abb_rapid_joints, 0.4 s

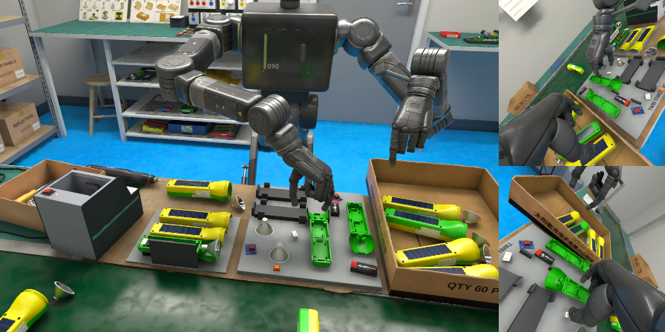R joints 86 12 -87 70 89 -50 -28, 570 72 842, 15 -2 -99, 18 98 0, 33, tips 15 13 125, 15 80 125, 6 43 74, -10 40 66, -21 39 59. L joints 35 42 -5 121 56 -99 7, 458 272 919, 1 0 -100, -91 42 -1, 39, tips 15 -10 124, 15 -83 125, 6 -44 74, -10 -40 66, -22 -39 60. Torso joints 233. Camera 1252 2 1322, -86 -9 -50, -10 99 1
T_ROB_R: MoveAbsJ [85.8,12.5,-87.3,70.2,89.4,-50.0,-28.1], vmax, fine, tool0;
T_ROB_R: g_MoveTo 33.4;
T_ROB_R: Set_thumb [15.2,13.3,124.7];
T_ROB_R: Set_index [15.3,80.0,125.4];
T_ROB_R: Set_middle [6.1,43.5,74.5];
T_ROB_R: Set_ring [-10.1,40.1,65.9];
T_ROB_R: Set_little [-21.3,39.4,59.3];
T_ROB_L: MoveAbsJ [35.3,41.6,-5.1,121.2,55.8,-98.7,7.1], vmax, fine, tool0;
T_ROB_L: g_MoveTo 38.7;
T_ROB_L: Set_thumb [14.8,-9.9,124.5];
T_ROB_L: Set_index [14.8,-83.4,125.3];
T_ROB_L: Set_middle [6.3,-43.8,73.9];
T_ROB_L: Set_ring [-9.9,-40.2,66.2];
T_ROB_L: Set_little [-21.6,-38.7,59.5];
Set_torso [232.9];

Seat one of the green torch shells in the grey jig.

T_ROB_R: MoveAbsJ [81.7,3.9,-83.0,53.0,97.0,-53.1,-52.3], vmax, fine, tool0;
T_ROB_R: g_MoveTo 33.5;
T_ROB_R: Set_thumb [15.3,13.7,124.7];
T_ROB_R: Set_index [15.2,80.5,125.5];
T_ROB_R: Set_middle [6.0,43.5,74.6];
T_ROB_R: Set_ring [-10.2,40.2,65.8];
T_ROB_R: Set_little [-21.0,39.4,59.2];
T_ROB_L: MoveAbsJ [35.5,41.5,-5.3,121.3,55.6,-98.8,7.3], vmax, fine, tool0;
T_ROB_L: g_MoveTo 38.5;
T_ROB_L: Set_thumb [14.8,-10.2,124.5];
T_ROB_L: Set_index [14.9,-83.4,125.3];
T_ROB_L: Set_middle [6.3,-43.8,74.0];
T_ROB_L: Set_ring [-10.0,-40.3,66.3];
T_ROB_L: Set_little [-21.3,-38.6,59.5];
